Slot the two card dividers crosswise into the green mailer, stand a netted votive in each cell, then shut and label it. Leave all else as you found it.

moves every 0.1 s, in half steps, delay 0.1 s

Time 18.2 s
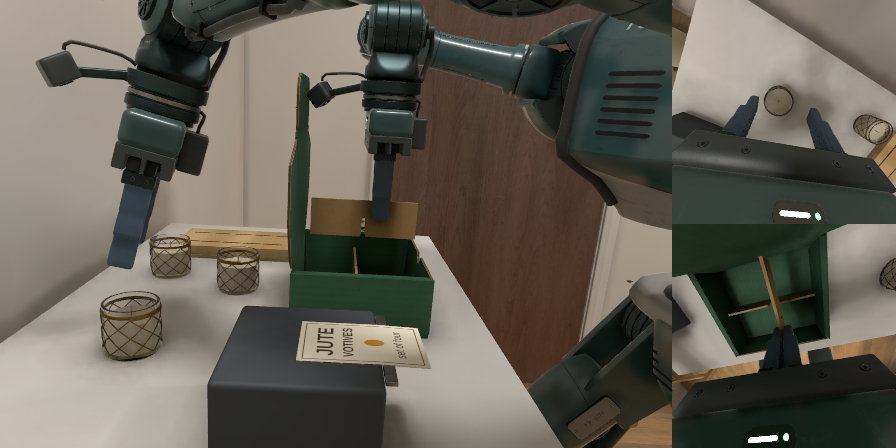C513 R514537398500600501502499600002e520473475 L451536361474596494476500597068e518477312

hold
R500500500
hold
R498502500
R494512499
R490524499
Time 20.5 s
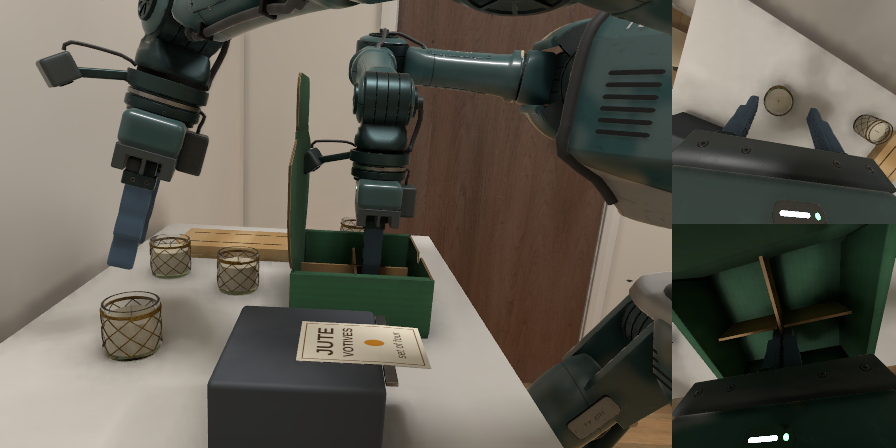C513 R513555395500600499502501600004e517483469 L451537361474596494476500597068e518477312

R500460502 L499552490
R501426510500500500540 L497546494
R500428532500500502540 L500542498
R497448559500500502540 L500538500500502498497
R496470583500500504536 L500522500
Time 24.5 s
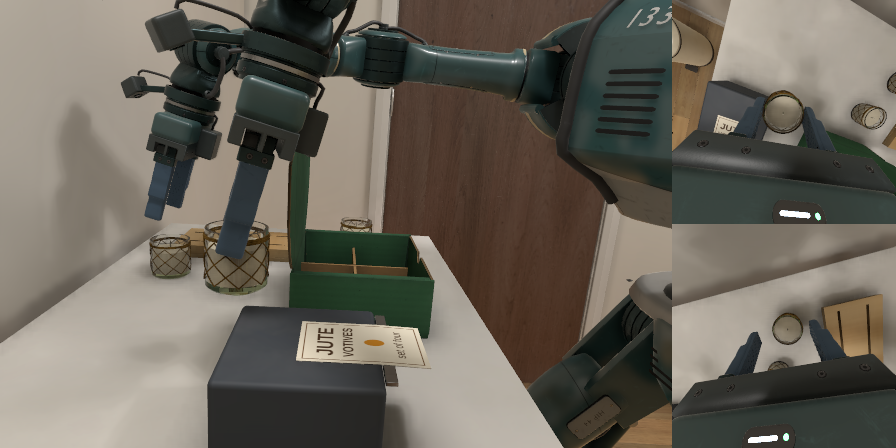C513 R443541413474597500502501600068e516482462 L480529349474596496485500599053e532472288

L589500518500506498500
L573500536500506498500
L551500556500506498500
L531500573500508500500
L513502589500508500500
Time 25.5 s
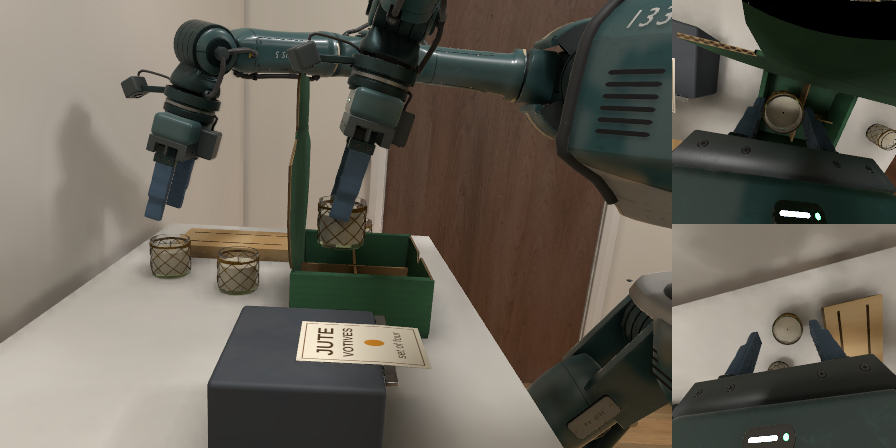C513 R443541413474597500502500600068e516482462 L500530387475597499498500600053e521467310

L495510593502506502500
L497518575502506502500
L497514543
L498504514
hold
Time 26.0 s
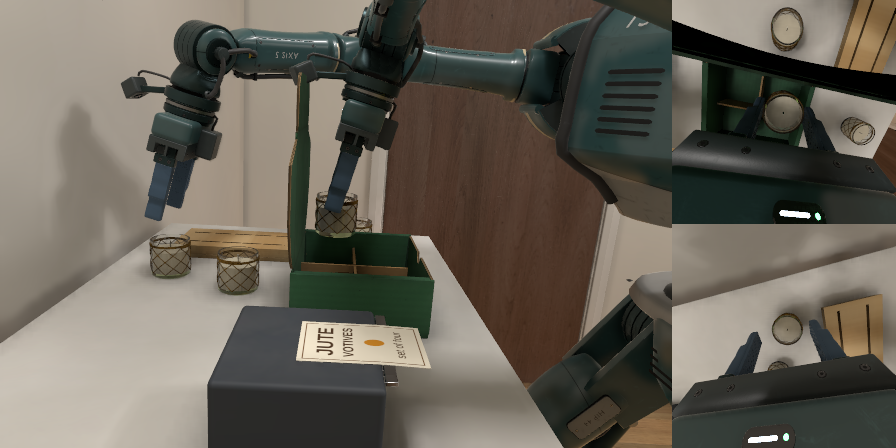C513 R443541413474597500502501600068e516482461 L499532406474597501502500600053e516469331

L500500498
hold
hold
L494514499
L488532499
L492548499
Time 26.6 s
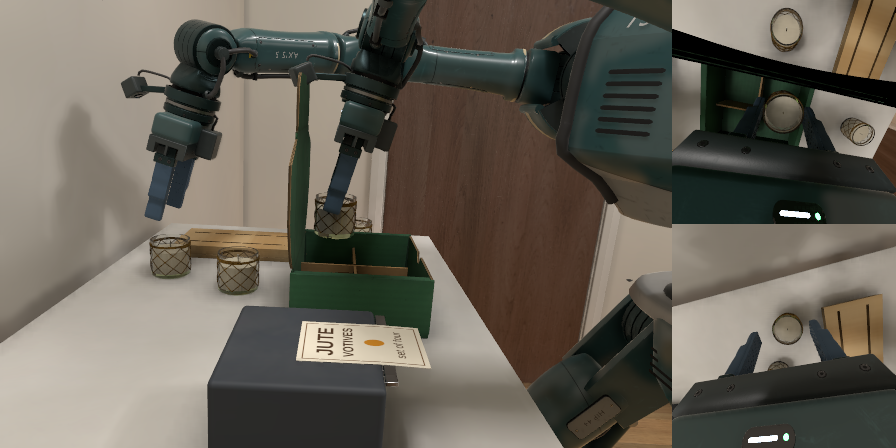C513 R443541413474597500502501600068e516482462 L498534406474597501502500600053e515470331

L498554500
L500552500
L500544500
L500534502
L500522504
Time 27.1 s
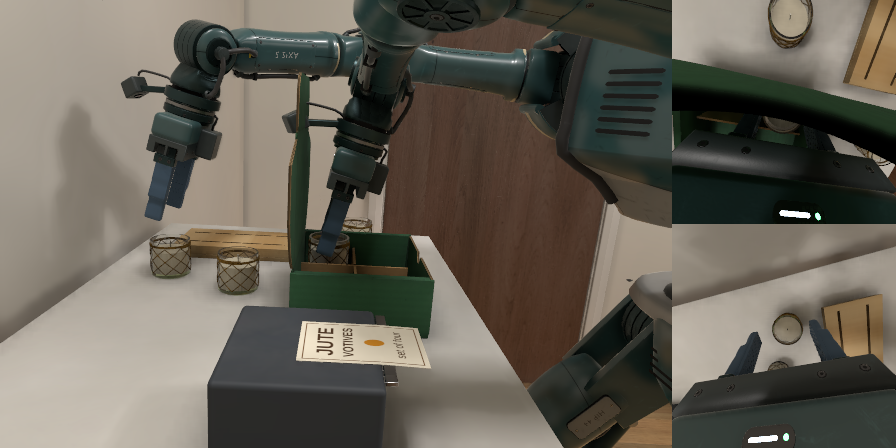C513 R443541413474597500502501600068e516482462 L497547406474597501502500600053e514477333

L500514502
L500508500500500500504
hold
hold
hold
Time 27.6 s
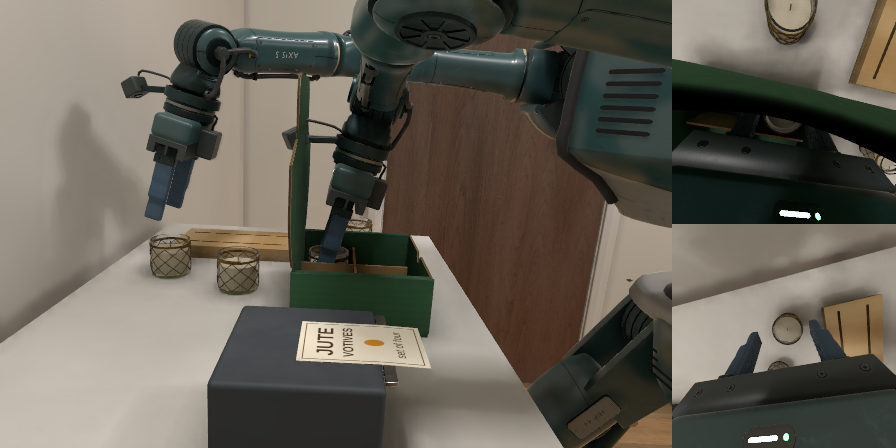C513 R443541413474597500502501600068e516482462 L497551406474597501502500600056e514479333

hold
hold
hold
hold
R502526502500500500497 L500474500
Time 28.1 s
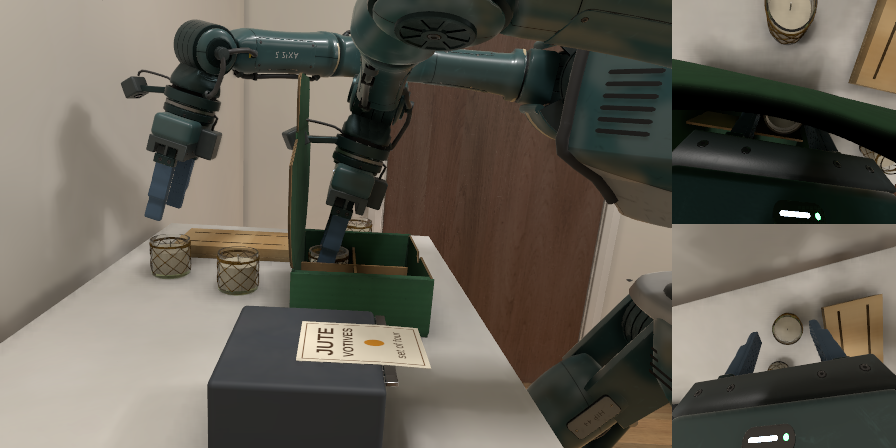C513 R443541413474597500502501600068e516482462 L497551406474597501502500600056e514479333

R506550503 L500444498500500500497
R504554502500498500500 L501426488
R502544500500498500497 L503420473500502500500
R500524500 L507436445500504502500
R500508500502500500497 L510456416500506502500e524468413
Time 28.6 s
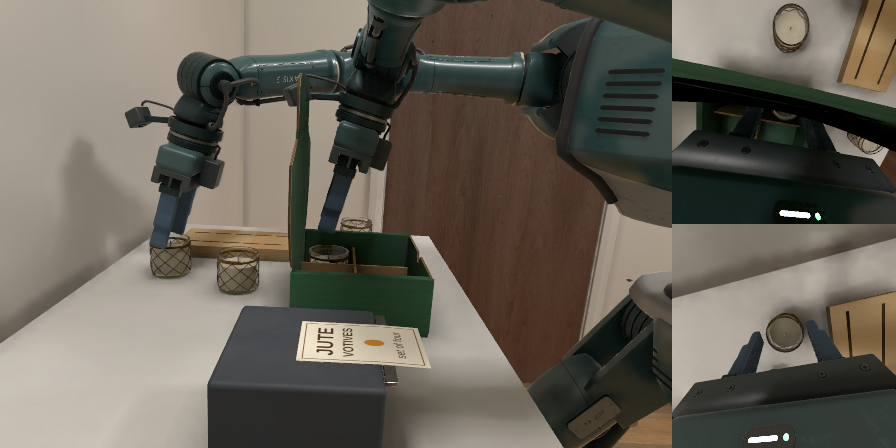C513 R444552413474597500502501600062e516487462 L497536403474596501503499600053e515471329

L512466402500506502500
R500498500500500500497 L514468400498508504500
L512468400498508504500
R500500500500500500497 L512468400500506502500
L512466400500506502500
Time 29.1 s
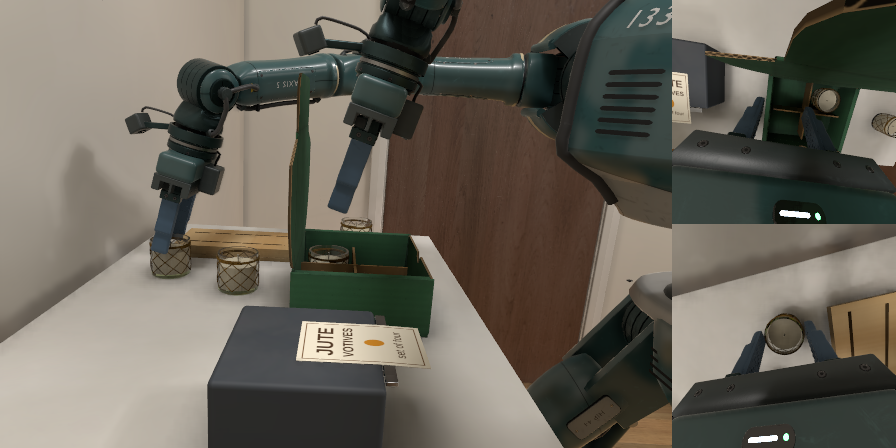C513 R444553414474597500502500600056e515488462 L501526378471596503509499600053e525466302

R500500500500500500497 L512466400498508504500
L512468400498508504500e580510412
L512468400498506502500e587510419
L514466400498506502500
L513470408500506504500
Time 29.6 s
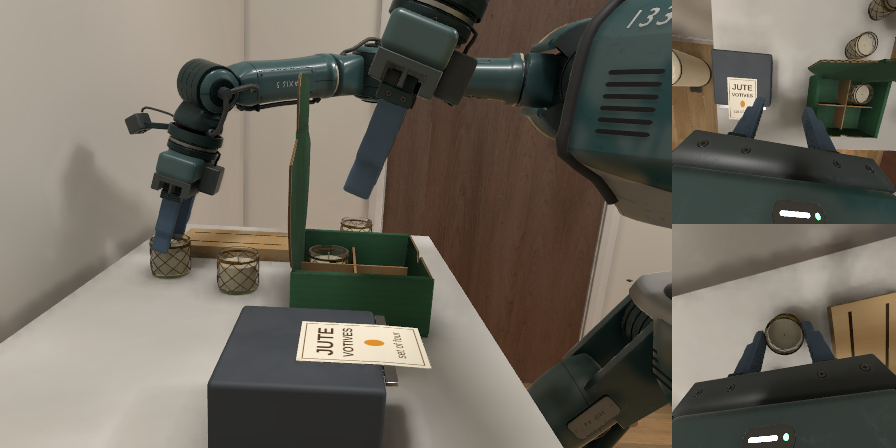C513 R444553414474597500502500600052e515488462 L504516350468595506516500599053e546468276

L507482445
L502494482
L498500500
hold
hold
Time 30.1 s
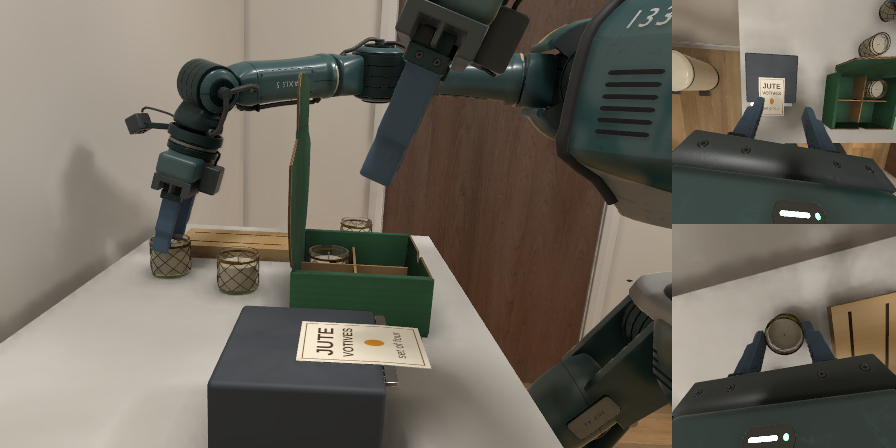C513 R444553414474597500502500600052e515488462 L506512337466594507519499598053e558473267

hold
R502456502
R505414505
R515410526
R530436549
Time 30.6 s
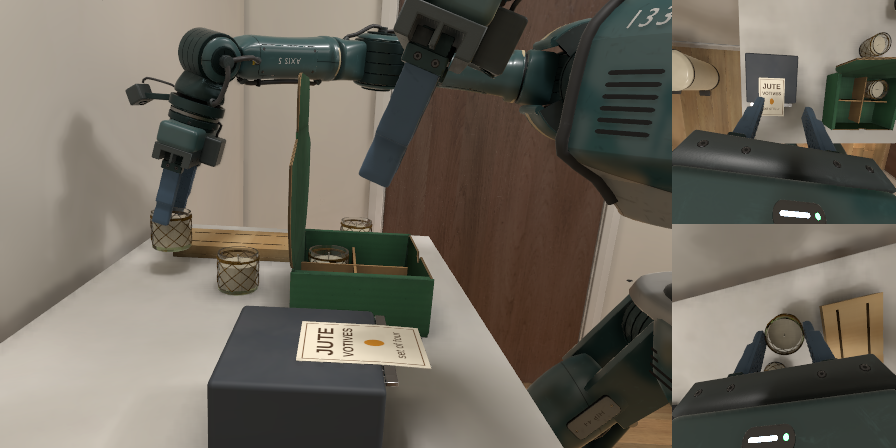C513 R445541415474597500502500600052e516483463 L506512337466594507519500598053e558473267

R541456572
R550468581
R561476575e545478593
R574482562
R582486547
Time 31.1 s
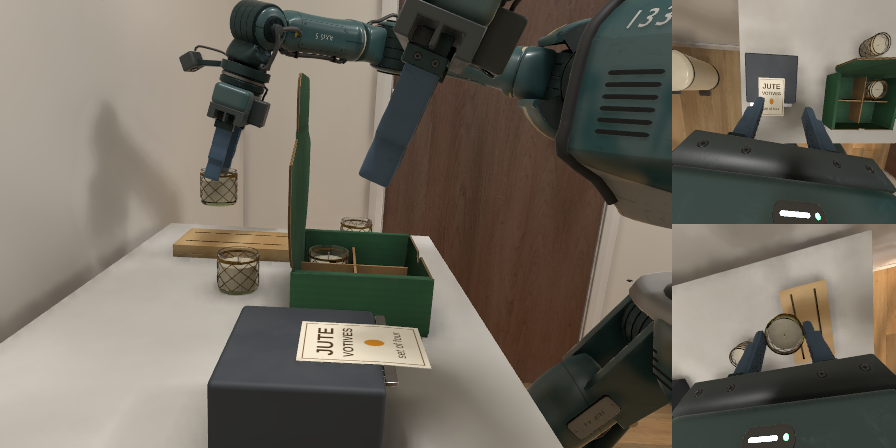C513 R458530434474596500502500600052e524476486 L506512337467594507519499598053e558473267

R587492534
R595496521
R600498514
R597498506
R590500495e534494532
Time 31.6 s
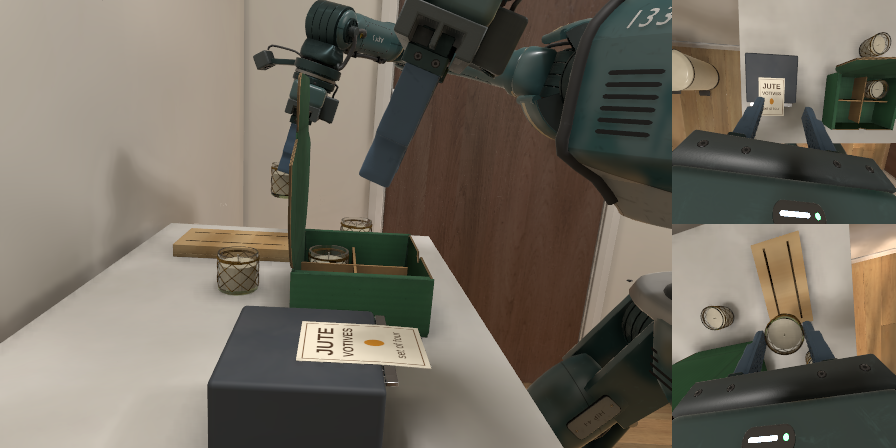C513 R486528442473596500502500600052e540474506 L506512337467594507519499598053e558473267

R576502479e516490512
R560502463
R539502443
R519502425
R505504411
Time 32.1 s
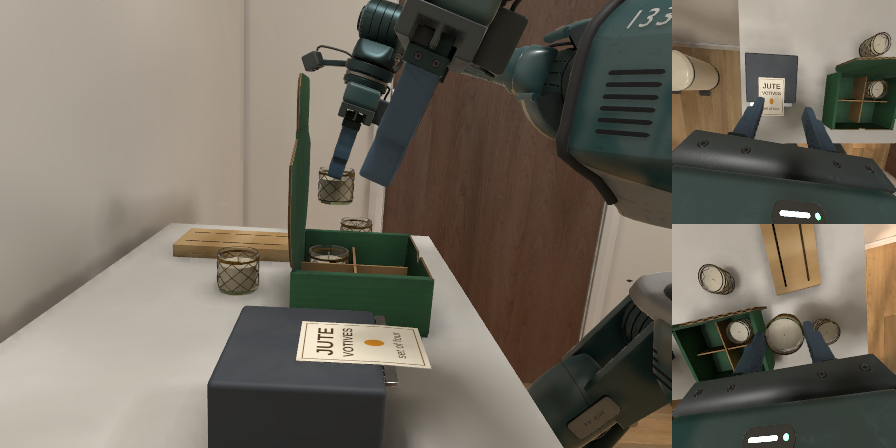C513 R500528432474596501502500600052e540472505 L506512337467594507519500598053e558473267

R494506400
R490506397e442486404
R487504395e450488399
R487502395e458494400
R488506397e466500401
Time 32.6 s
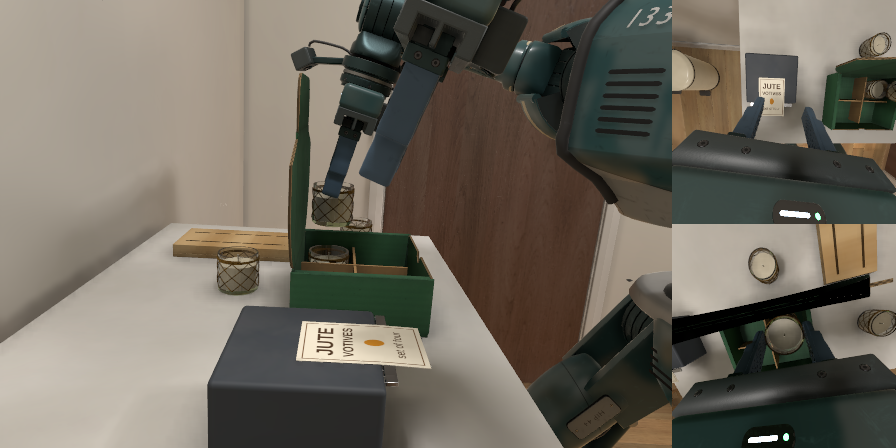C513 R499529404474597501502500600052e524469481 L506512337466594507519500598053e558473267

R489516409
R491522427
R495516460
R499506488
hold
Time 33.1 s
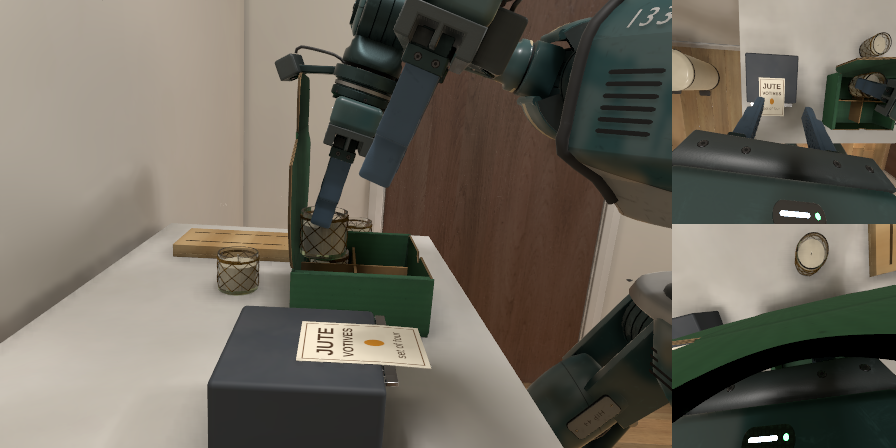C513 R497533385475597501502500600052e517470460 L506512337467594507519500598053e558473267

hold
hold
hold
R504516503
R508534503500502502500
R506548503
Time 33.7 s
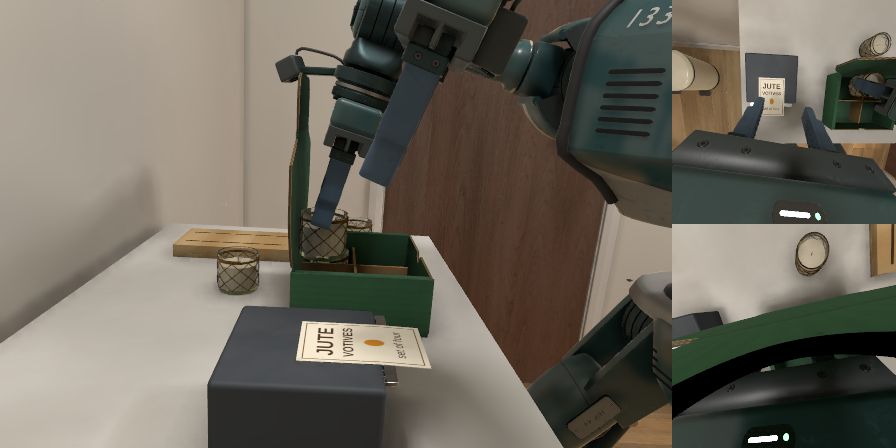C513 R497535385474597500502500600052e517471460 L506512337466594507519500598053e558473267

R502552500500500500500
R500552500
R500544500
R500532498
R500522496
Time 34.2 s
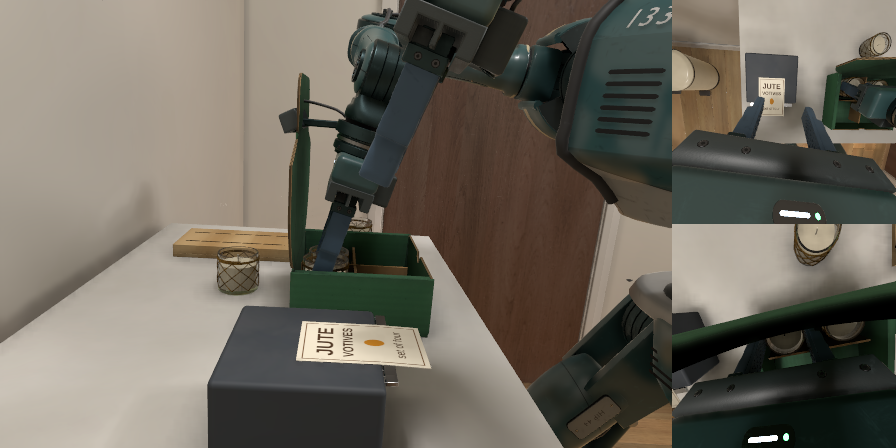C513 R498548385474597500502500600052e516478459 L506512337467594507519500598053e558473267

R500514498
R500508500500500500504
R500506500
hold
hold
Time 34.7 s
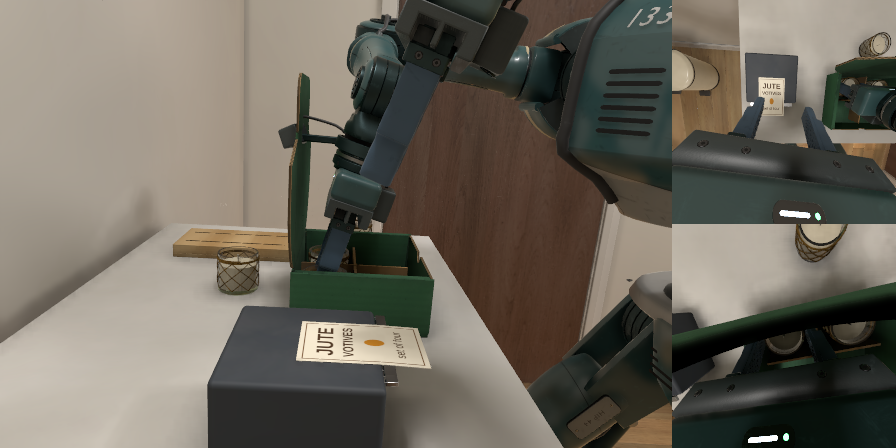C513 R498551385474596500502500600055e516480458 L506512337466594507519500598053e558473267

hold
hold
R500478500
R502448502502500500513
R503428512
R507428527
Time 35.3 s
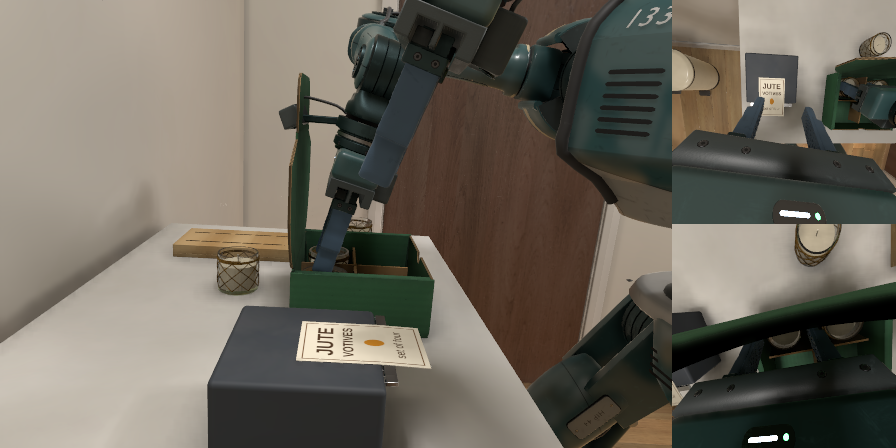C513 R498544385474596501502500600065e516477459 L506512337467594507519500598053e558473267

R511456559
R515488589
R517502605
R519502607e543496606
R519502605e550498601
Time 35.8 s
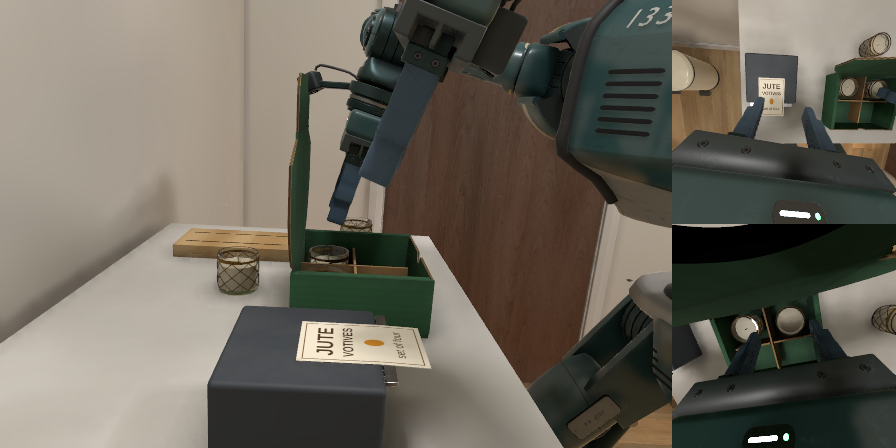C513 R502537410473596500502500600068e524471484 L506512337467594507519499598053e558473267

R519504605e558508598
R519504607e568512597
R519502605e578512593
R518502603
R518506601500500498500
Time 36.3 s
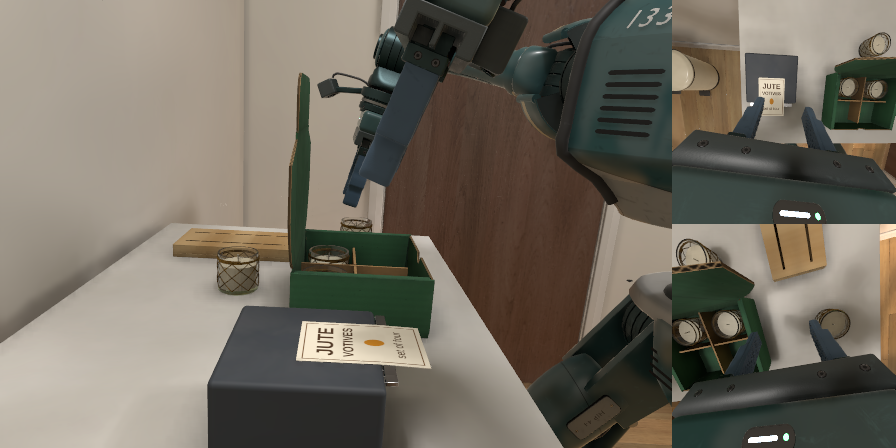C513 R506537436473596500502500600068e540474505 L506512337466594507519499598053e558473267

R514518587
R510528567
R507520537
hold
hold
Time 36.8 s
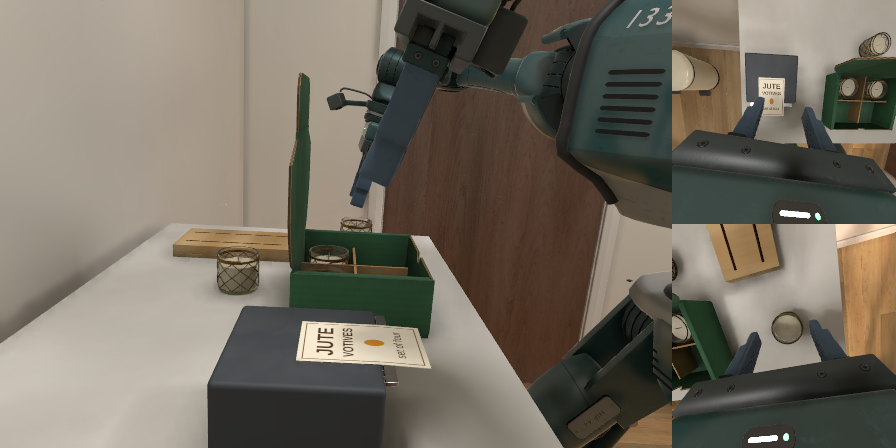C513 R510541454474597500502500600068e559481520 L506512337467594507519500598053e558473267

hold
R498522502500502500497
R498546504
R498550502
R500542500
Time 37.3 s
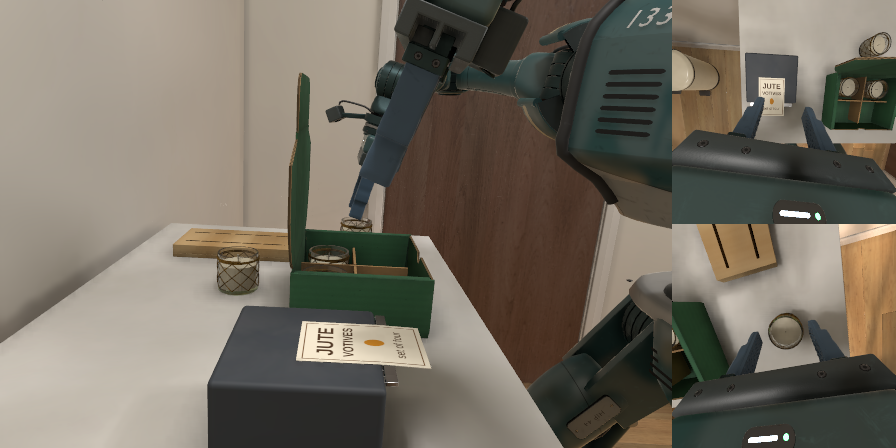C513 R509548454474597500503500600065e559482520 L506512337467594507519500598053e558473267

R500524500
hold
hold
R500500500500500500497
hold
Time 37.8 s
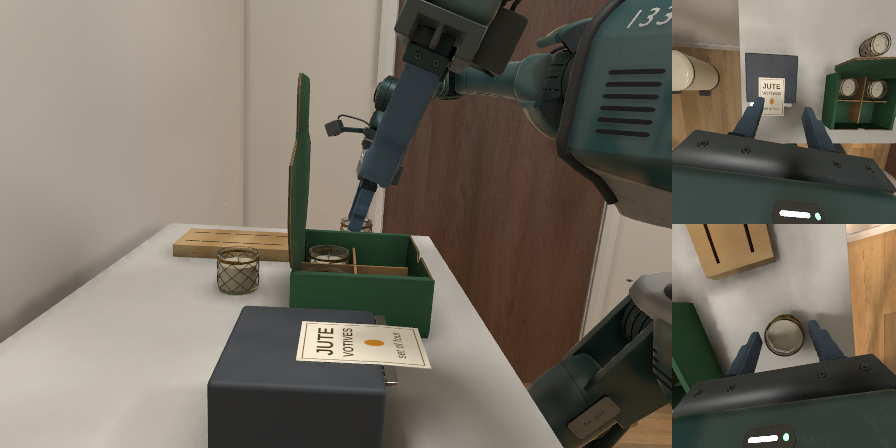C513 R509552454474597500503500600065e558484520 L506512337466594507519500598053e558473267

R500500500500500500497
hold
R500500500500500500497
hold
R500500500500500500497
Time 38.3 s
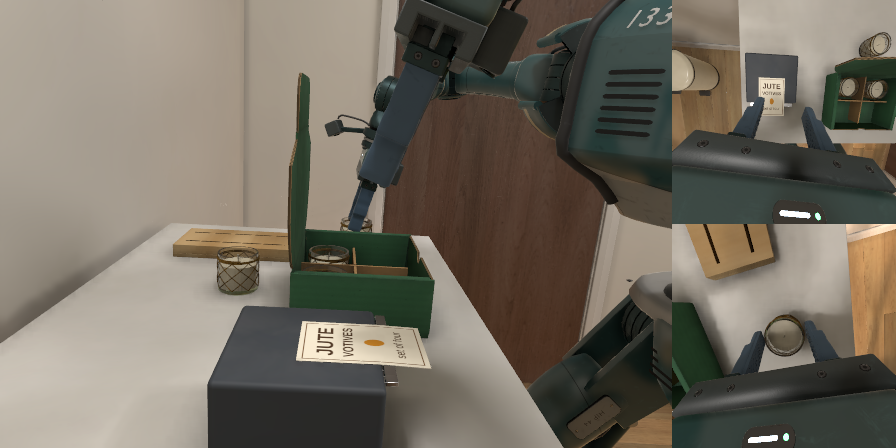C513 R509552454474597500503500600057e558485520 L506512337466594507519500598053e558473267

hold
R500500500500500500497
hold
R500500500500500500497
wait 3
R502458498e504478500
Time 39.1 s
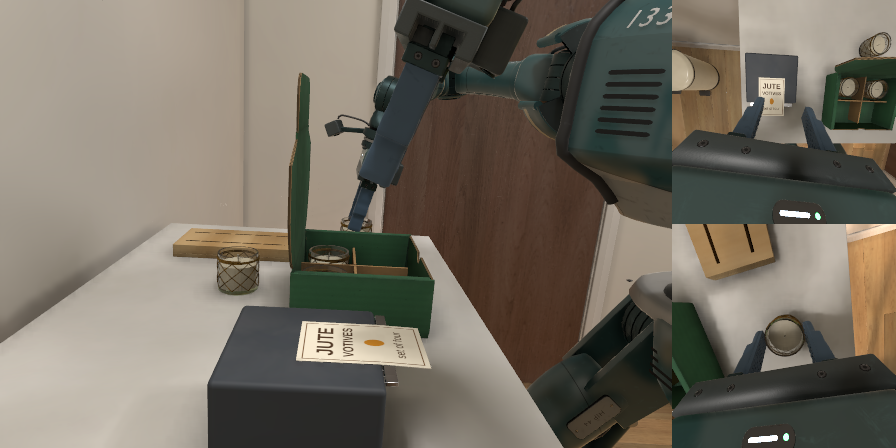C513 R509552454474597500503500600052e558485520 L506512337467594507519500598053e558473267

R503420494500498500500
R507418475500492502500
R512438450500486500500
R515460420502478500500
R514476396502472500500
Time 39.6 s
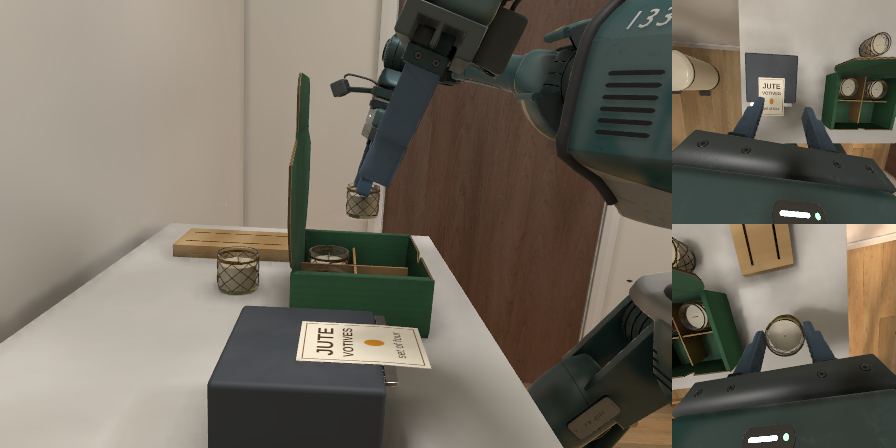C513 R512534443474596498492500600052e552476515 L506512337466594507519500598053e558473267

R512486398500474500500e424468435
R507492410500476500500
R505494411500476500500
R504494403500474500500
R504492401500472500500
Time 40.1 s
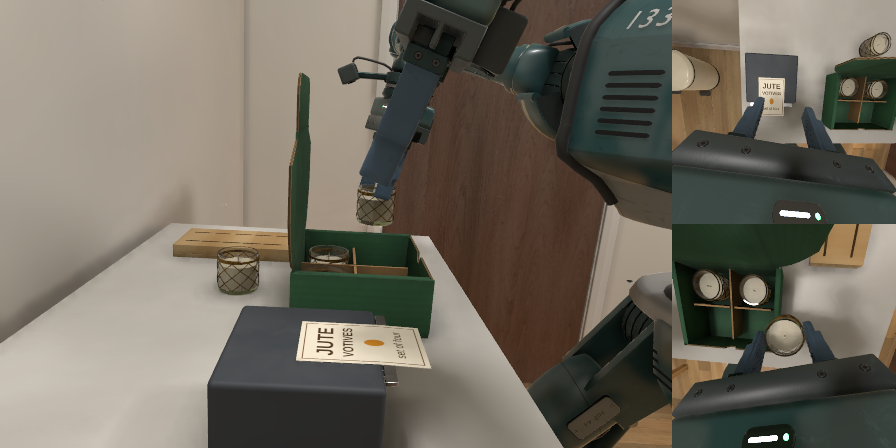C513 R514532419475597493470499595052e536470500 L506512337466594507519500598053e558473267

R504494401500472500500e452484415
R504494401498474500500
R504496401498474500500
R504506415500478500500
R502514433500482500500
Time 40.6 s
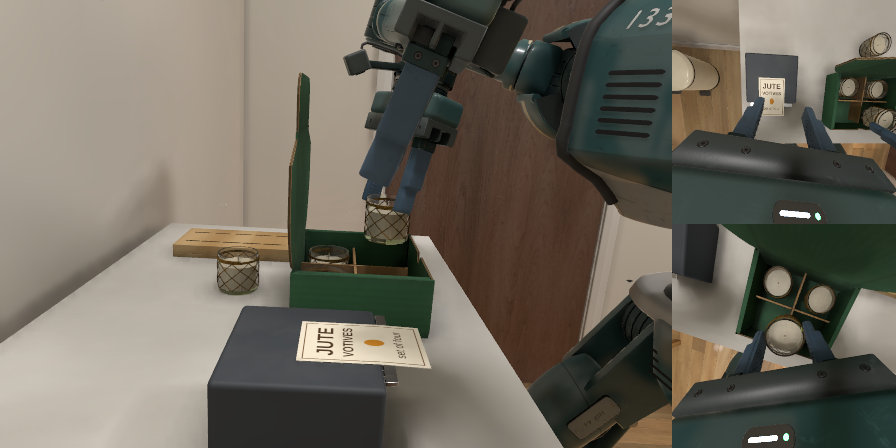C513 R515531391478597487447500585052e522467476 L506512337466594507519500598053e558473267

R501512462
R501504488498496500500
hold
hold
R500516500
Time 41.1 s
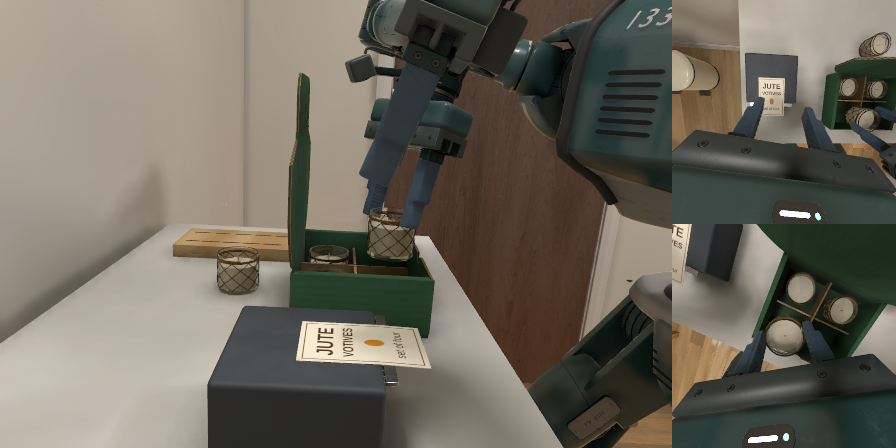C513 R516533384479597485441500581052e519469467 L506512337466594507519500598053e558473267

R498536498
R498548498
R498552500
R500550500
R500544500
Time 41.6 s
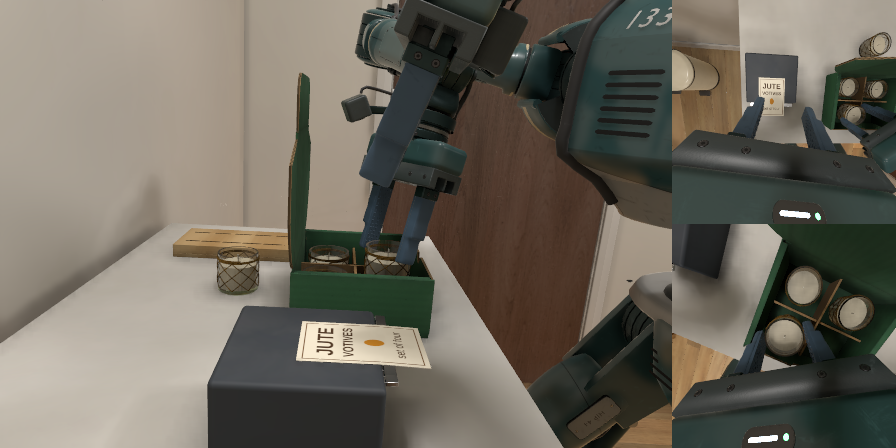C513 R515544384479597485441500581052e518474466 L506512337467594507519500598053e558473267

R500532500e497510492
R500522500
R500512500
R500508502502500500504
hold
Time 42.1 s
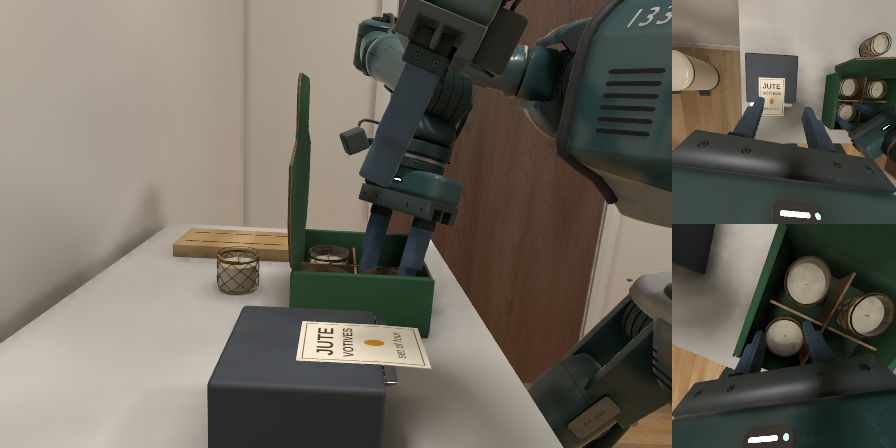C513 R515551384479597485441500581052e517478465 L506512337467594507519500598053e558473267

R500502500500500500500
hold
hold
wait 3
R500472500
R500444502500500500512
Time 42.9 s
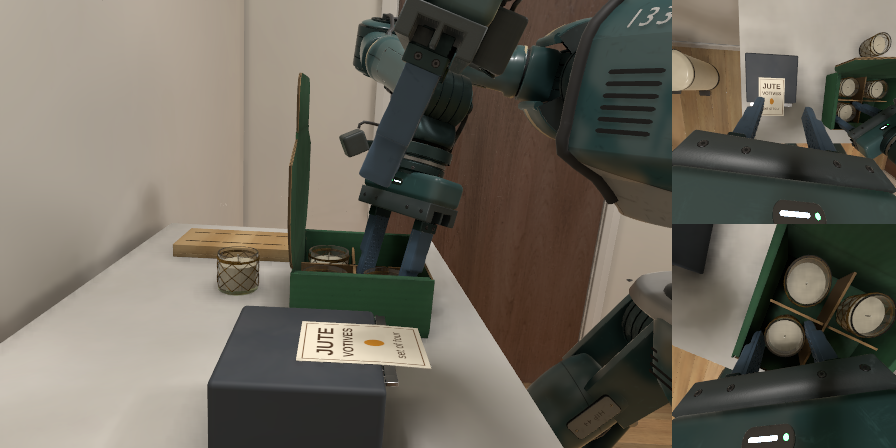C513 R515552384479597485441500581056e517478465 L506512337467594507519500598053e558473267

R501428512500502500500
R499428528500506498500
R493452561499510494500
R487480592501516492500
R485494607501518492500
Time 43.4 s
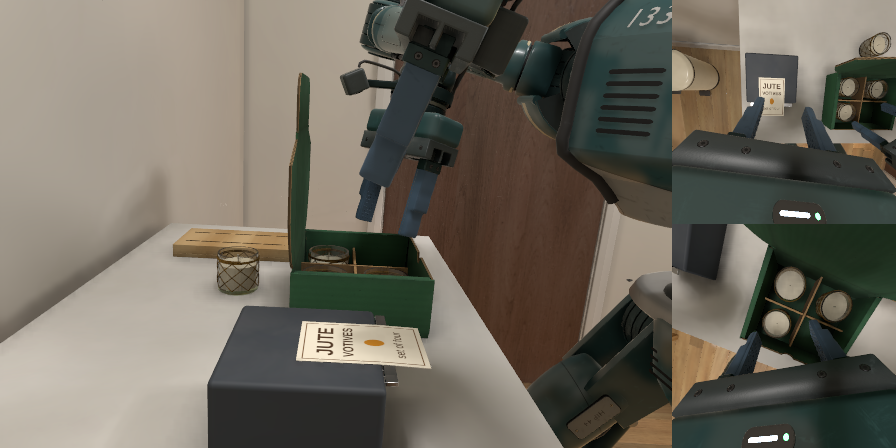C513 R514535394481597486446501584068e523470480 L506512337466594507519499598053e558473267

R487496608501518492500
R487496606501520490500e557506592
R484496605501520490500e563506585
R482494603501520492500e564512577
R477496597501522490500e558514564
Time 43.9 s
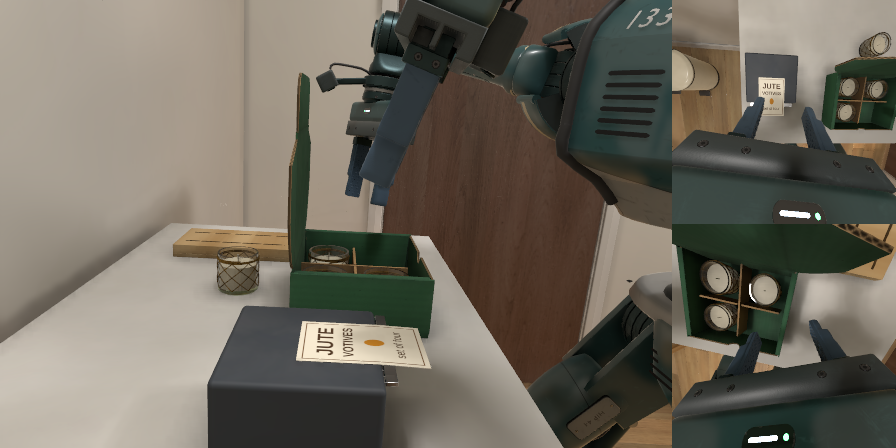C513 R510534424487599489463505593068e539473505 L506512337467594507519499598053e558473267

R466498583501526488500
R454500568500530486500
R437502550502536484500
R426504535502540482500
R416504518502544480500
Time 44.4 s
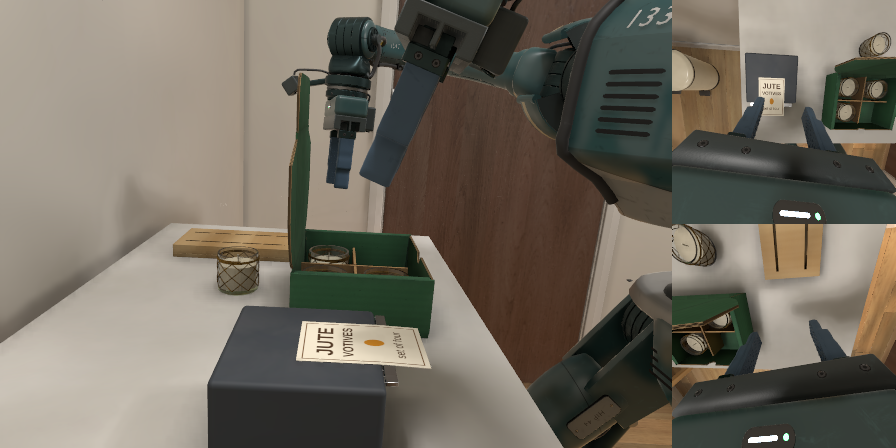C513 R499533443496600492488507599068e544476510 L506512337466594507519500598053e558473267

R410506503502546480500e445498444
R415506484500542482500e442496432
R426506469500538484500
R442504451501532488500
R456504435501526490500
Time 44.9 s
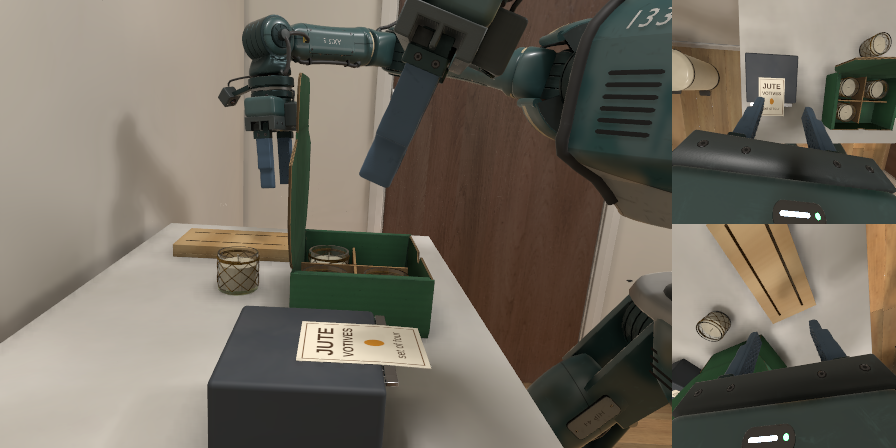C513 R476535442512599491530505595068e529476494 L506512337466594507519500598053e558473267

R472504417501520494500
R486506403502516496500
R496504396500512496500
R498506396500510496500
R497520410500508496500
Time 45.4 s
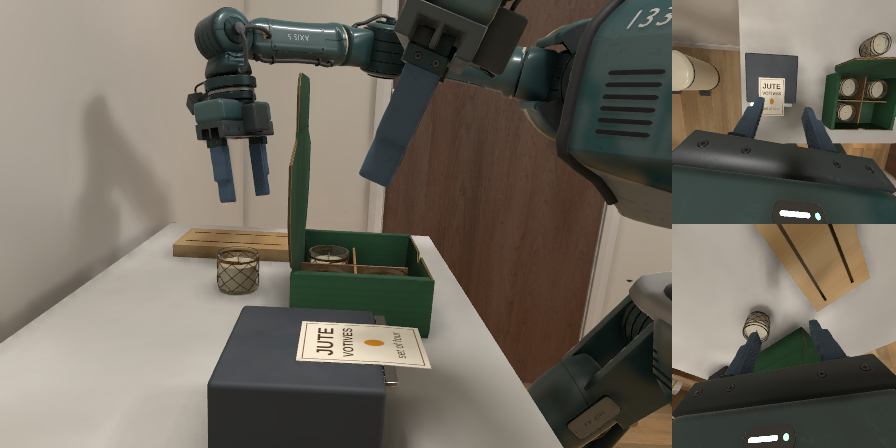C513 R470537418518598489547501588068e518478472 L506512337466594507519500598053e558473267

R498528430500506498500
R499520462
R501506488
hold
hold
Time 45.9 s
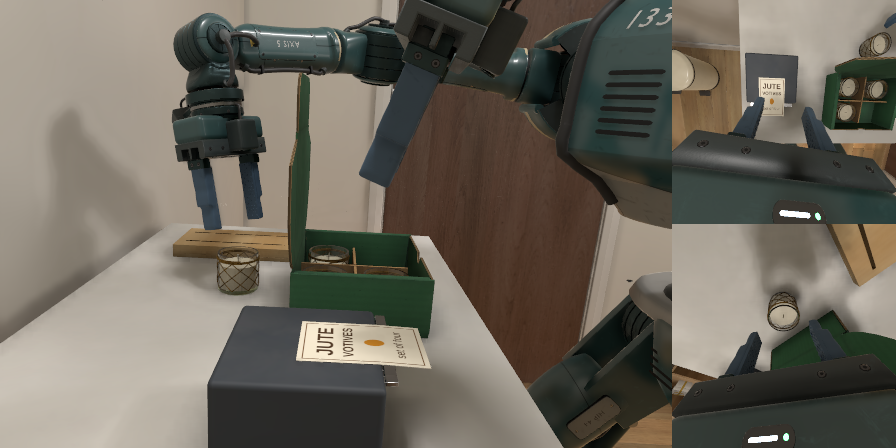C513 R470541403519597489551500586068e515481459 L506512337466594507519500598053e558473267

R506524497500500500497
R511548495500500500497
R510554497e498520502
R502544500e500514500
R500526500
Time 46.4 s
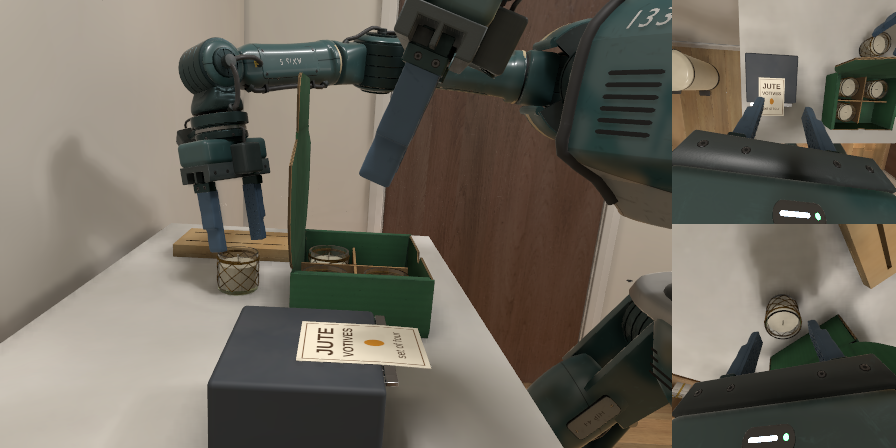C513 R471549402519598489551500586065e515485460 L506512337467594507519500598053e558473267

hold
R500500500
R500500500500500500497
hold
R500500500500500500497
